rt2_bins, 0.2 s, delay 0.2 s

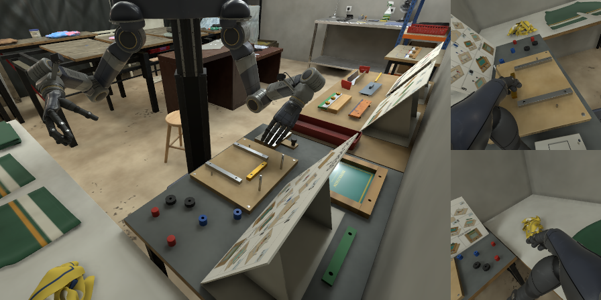R 481 -301 221, 20 74 -64, 97 -26 0, 96, tips 15 -12 123, 21 106 124, 4 106 125, -13 107 122, -28 104 102. L 373 316 97, -22 -30 -93, -81 59 0, 96, tips 15 26 114, 21 -120 115, 4 -120 116, -13 -121 113, -29 -117 92. Base. Camera 1129 81 561, -82 6 -58, 8 100 -1

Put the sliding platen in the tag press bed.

0 128 128 128 128 128 128 0 128 128 128 128 128 128 128 128 128 128 128 128 128 128 128 120 132 126 132 124 100 0 128 128 128 128 128 128 128 128 128 128 128 128 128 128 128 128 128 128
